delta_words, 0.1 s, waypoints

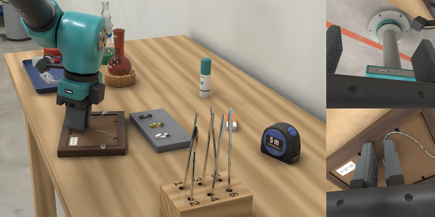R -174 469 1008, -13 99 5, 36 0 93, 13. L -290 236 1140, 0 100 0, 66 0 -75, 94. Camera 1349, 0 40 92, 100 -1 0

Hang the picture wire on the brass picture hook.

R down 1
